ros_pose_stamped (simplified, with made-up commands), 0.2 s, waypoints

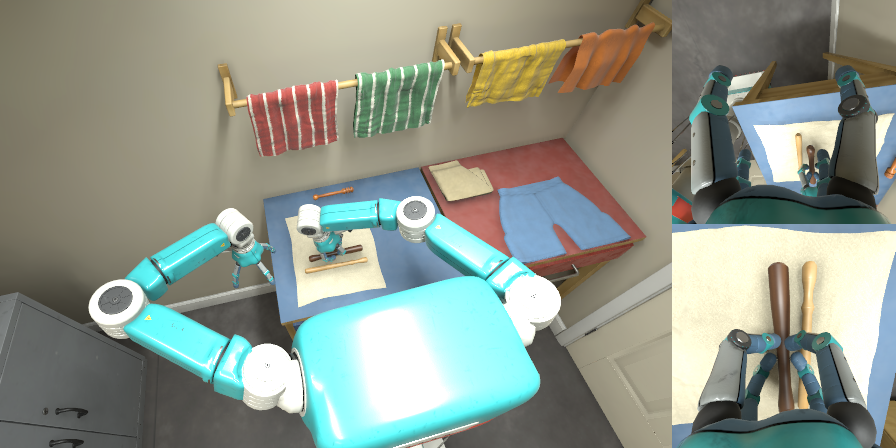R 442 49 847, -2 -31 -95, -67 71 -22, 21, tips 0 -14 120, 10 0 119, 0 20 122, -22 0 122. L 405 300 939, -1 0 -100, 82 57 -1, 126, tips 0 73 123, 73 0 123, 0 -73 123, -73 0 123. Base. Camera -127 148 1868, 55 -10 -83, -25 -97 -5
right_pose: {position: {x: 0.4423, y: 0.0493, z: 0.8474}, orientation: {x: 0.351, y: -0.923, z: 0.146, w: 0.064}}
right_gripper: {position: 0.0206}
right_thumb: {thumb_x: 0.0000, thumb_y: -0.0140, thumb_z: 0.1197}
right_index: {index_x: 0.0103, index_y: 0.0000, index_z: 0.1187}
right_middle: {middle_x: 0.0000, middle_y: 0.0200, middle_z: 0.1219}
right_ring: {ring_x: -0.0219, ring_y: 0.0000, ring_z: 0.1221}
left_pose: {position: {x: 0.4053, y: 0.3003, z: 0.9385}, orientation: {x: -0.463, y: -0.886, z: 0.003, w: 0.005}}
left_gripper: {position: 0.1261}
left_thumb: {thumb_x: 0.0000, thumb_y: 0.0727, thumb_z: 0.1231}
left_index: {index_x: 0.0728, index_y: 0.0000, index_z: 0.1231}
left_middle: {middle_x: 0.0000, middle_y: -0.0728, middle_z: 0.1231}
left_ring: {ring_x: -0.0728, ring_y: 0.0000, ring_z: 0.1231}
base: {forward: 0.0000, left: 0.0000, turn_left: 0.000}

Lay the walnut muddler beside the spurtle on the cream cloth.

right_pose: {position: {x: 0.4420, y: 0.0505, z: 0.8389}, orientation: {x: 0.343, y: -0.926, z: 0.141, w: 0.064}}
right_gripper: {position: 0.0059}
right_thumb: {thumb_x: 0.0000, thumb_y: -0.0135, thumb_z: 0.1191}
right_index: {index_x: 0.0091, index_y: 0.0000, index_z: 0.1178}
right_middle: {middle_x: 0.0000, middle_y: 0.0109, middle_z: 0.1179}
right_ring: {ring_x: -0.0120, ring_y: 0.0000, ring_z: 0.1179}
left_pose: {position: {x: 0.4053, y: 0.3001, z: 0.9386}, orientation: {x: -0.463, y: -0.886, z: 0.003, w: 0.005}}
